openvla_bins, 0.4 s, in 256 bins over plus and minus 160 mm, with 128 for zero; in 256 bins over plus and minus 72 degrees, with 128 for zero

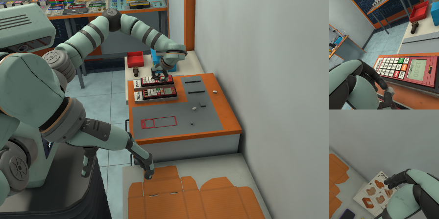R -77 98 471, 4 80 60, 100 -5 0, 81, tips 13 -10 103, 18 89 104, 3 90 105. L -20 -127 1322, 9 75 66, 88 25 -41, 3, tips 15 -26 90, 16 -46 92, 6 -37 58. Base. Camera 1666, -4 -80 -60

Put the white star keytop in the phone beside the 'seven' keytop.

128 128 128 128 128 128 255 128 128 128 128 128 128 128 128 128 86 150 114 127 86 96 0 128 128 128 128 128 128 128 128 128 128 128 128
